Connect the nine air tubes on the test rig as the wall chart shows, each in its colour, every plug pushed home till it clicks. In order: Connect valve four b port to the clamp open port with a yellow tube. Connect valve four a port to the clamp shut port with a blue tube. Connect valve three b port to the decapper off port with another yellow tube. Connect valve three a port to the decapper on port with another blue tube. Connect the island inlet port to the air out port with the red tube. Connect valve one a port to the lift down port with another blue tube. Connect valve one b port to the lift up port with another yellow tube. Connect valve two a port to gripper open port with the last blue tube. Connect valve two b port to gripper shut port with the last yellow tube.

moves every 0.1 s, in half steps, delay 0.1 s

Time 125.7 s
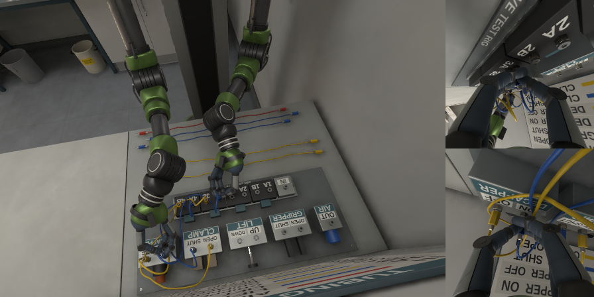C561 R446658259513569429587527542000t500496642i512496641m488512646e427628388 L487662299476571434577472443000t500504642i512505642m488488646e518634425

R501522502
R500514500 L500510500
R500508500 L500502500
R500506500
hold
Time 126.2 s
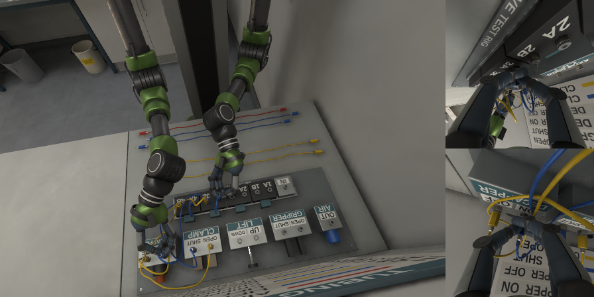C561 R446658259513570430587527542000t500496642i512496641m488512646e427628388 L487662298476572434577473442000t500504642i512505642m488488646e518634425

L501502502
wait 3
R501506502t500529478i500485489m500469484
R501504502t500520487i500493495m500477490
R501502502t500501498i500509502m500492497
R501500502504500502500t500488503i500518505m500502501
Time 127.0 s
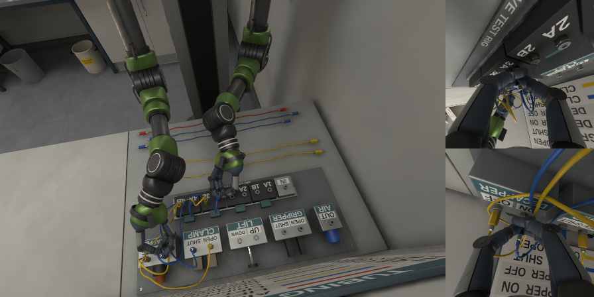C561 R446658259513570430587527543000t500496642i512497642m488512646e427628388 L487662298476572435577473442000t500504642i512505642m488488646e518634425

R502492499512500504500t500488503i500517504m500504500
R502482496520498507500t500488504m500505501
R502468492530496508500t500494502
R502464492536496509500t500499500i500501500m500501500
R500468493533496508500t500505498i500496499m500496499
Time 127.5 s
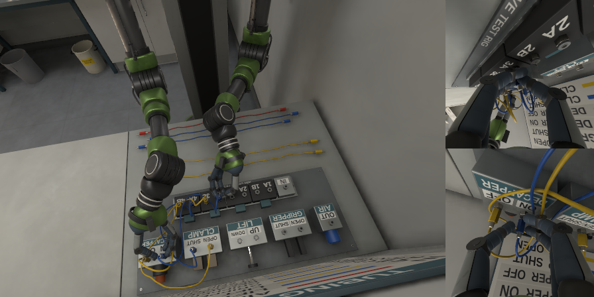C561 R446656258511578439585524547016t500483646i512515646m488516647e429625381 L487662298476572435577473442000t500504642i512504642m488488646e518634425

R499478494526496508500t500501500i500501500m500499500
R498488497516498504500t500506498i500496499m500495499
Rt500512496i500491497m500491497
Rt500499501i500500501m500500501
Rt500499502i500499501m500502501
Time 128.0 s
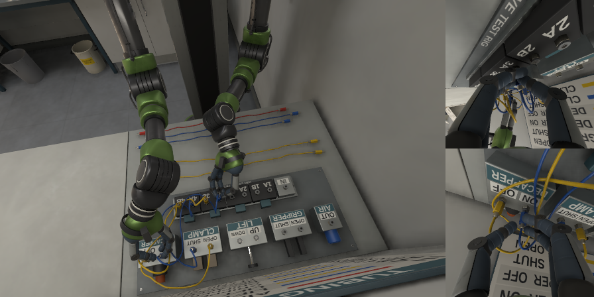C561 R446653257509587451583520551005t500490643i512511645m488512646e430622375 L487662298476572435577473442000t500504642i512504642m488488646e518634425

Rt500500501i500500501m500498499
Rt500516492i500488495m500486494
Rt500527483i500478489m500476489
Rt500527482i500477488m500476488
Rt500519489i500486493m500480491
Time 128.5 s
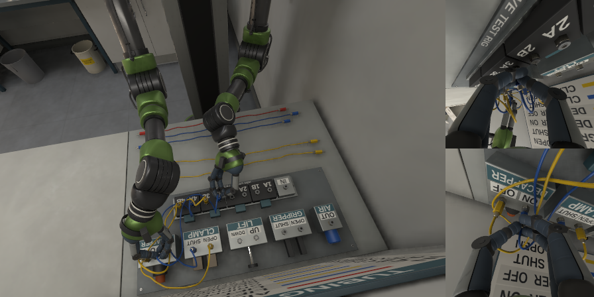C561 R446652257509587451584520551000t500498640i512502642m488509645e430621375 L487662298476572435577473442000t500504642i512505642m488488646e518634425

R499502503t500512494i500492496m500484493
R499510503t500509496i500495497m500487494
R499518503t500513494i500491496m500484493
R498530504t500510496i500493497m500486494
R499540505t500506498i500496499m500489496
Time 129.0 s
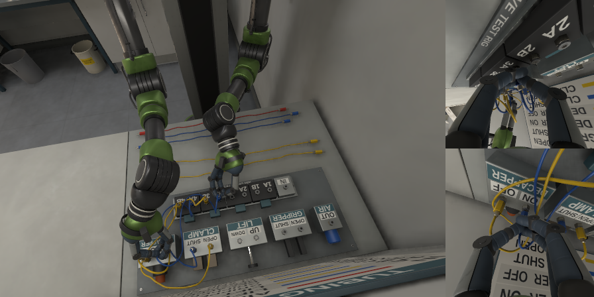C561 R446652257509587451584520551000t500498640i512502643m488509645e430621375 L487662298476572435577473442000t500504642i512505642m488488646e518634425

R499544505t500502500i500499500m500492497
R499546505
R497546507t500504499i500497499m500492497 L500502500
R496546505t500506498m500492498
R496546505t500502500i500500499m500496499
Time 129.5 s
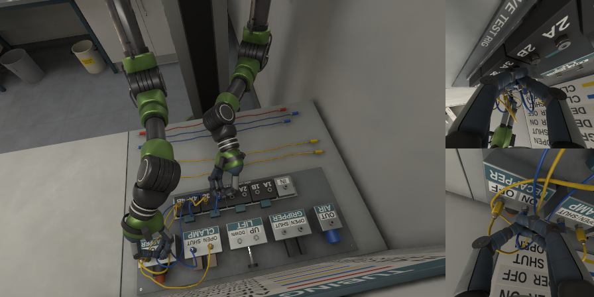C561 R446653257510585449584521551000t500496641i512503644m488507644e430622376 L487662299476572434577473442000t500504642i512505642m488488646e518634425

Rt500498502i500504501m500499501
R495534503
R497524502
R496520500
Rt500502500i500499500m500500502
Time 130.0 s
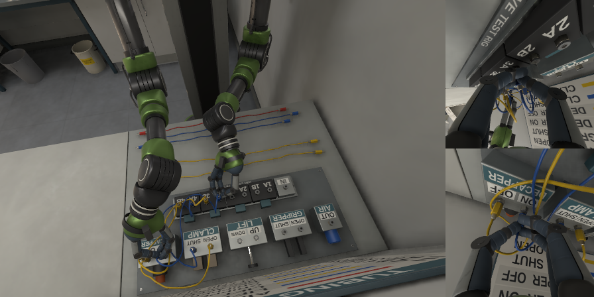C561 R446654258510586449584521551000t500493642i512506644m488506643e430622376 L487662299476572434577473442000t500504642i512504642m488488646e518634425

Rt500503500m500499501
Ri500498500m500498501
Rt500504499i500498499
Rt500505498i500497499m500496500
R496518500t500503499i500499499m500497500
